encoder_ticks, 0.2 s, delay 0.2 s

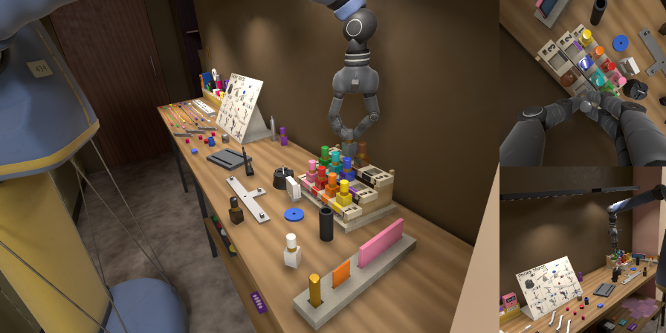R joints 107 18 -129 64 -68 30 -15, 974 -214 1018, -4 1 -100, -87 48 4, 8, tips 0 -15 175, 15 16 177, -15 15 177. Torso joints 763. Base. Camera 639 -932 1323, 5 89 -45, 98 -12 -13
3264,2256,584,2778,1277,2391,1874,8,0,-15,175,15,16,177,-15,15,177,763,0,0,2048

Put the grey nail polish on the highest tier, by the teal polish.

3260,2263,587,2786,1288,2381,1873,0,0,7,164,15,-2,169,-15,-3,170,763,0,0,2048
